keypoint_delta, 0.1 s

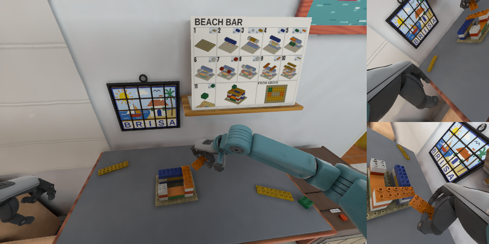R 75 445 371, -1 100 7, -68 -6 73, 16, tips 17 25 106, 17 68 107, 6 45 65. L -388 395 173, 0 100 0, -15 0 -99, 26, tips 15 -18 124, 15 -75 125, 7 -44 74. Base. Head -16 34. Camera 548, 0 56 83, 100 0 0

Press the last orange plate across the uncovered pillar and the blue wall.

R453497482503499506497501485t500502499i500496499m500500500 L500500500499500496501500505t500501500i500500500m500500500 B500500500 E500500
